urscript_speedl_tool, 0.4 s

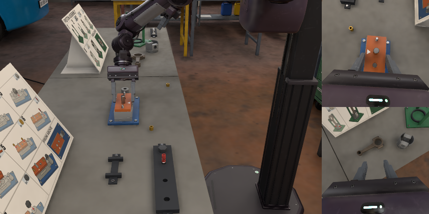R 6 376 1621, -50 84 22, 40 0 92, 45. L -135 510 1048, 3 83 -55, -100 0 -5, 56. Base. Camera 576, 0 46 89, 100 0 0

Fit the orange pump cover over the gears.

speedl(in_tool([0.000, -0.001, 0.000, 0.00, 0.00, 0.00]), a=5) # right
rq_move(151) # right
speedl(in_tool([0.000, 0.000, 0.000, 0.00, 0.00, 0.00]), a=5) # left
rq_move(98) # left
set_base([0.000, 0.000, 0.000])
